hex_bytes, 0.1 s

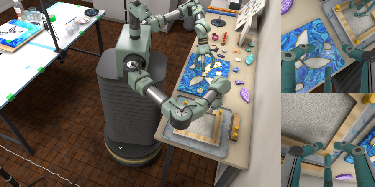R 407 985 799, 5 98 17, 34 -18 92, 30, tips 0 -23 146, 20 11 146, -20 11 146. L 400 884 1047, 15 89 -44, -37 -36 -86, 70, tips 0 43 147, 37 -22 147, -37 -22 147. Base. Camera 1074, 0 73 68, 100 0 0

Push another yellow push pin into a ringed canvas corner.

7347E67F87FC7DF8D6CA3800800800800800800800800800800800800800800800811800800800800800800800800800800800800
